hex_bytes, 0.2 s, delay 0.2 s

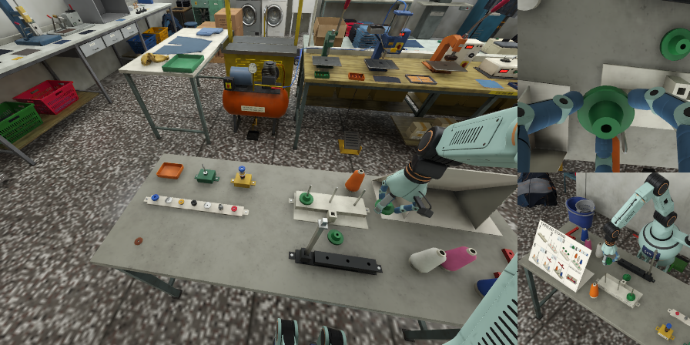R 410 530 320, 0 100 0, -85 0 53, 48, tips 0 -30 146, 30 17 146, -27 16 147. Base. Camera 1483, 0 76 65, 100 0 0

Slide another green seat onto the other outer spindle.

69E95A7DF8087FF7D6C3F800800800800800800800800800800800800
